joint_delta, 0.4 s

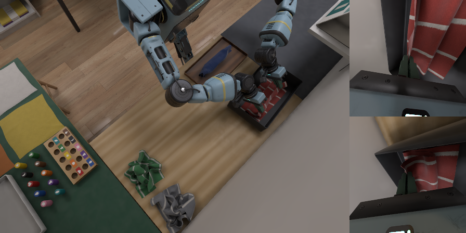R joints 99 21 -95 88 -149 57 -3, 645 -39 55, 70 17 -70, -72 8 -69, 3. L joints 105 25 -105 94 32 -74 -4, 630 134 56, 69 15 -70, -72 8 -69, 3. Torso joints 425. Base. Camera 607 -602 1004, -23 23 -94, 70 71 0

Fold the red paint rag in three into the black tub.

R495485498455542478467502 L489483500453532521477501 T501 B500500500
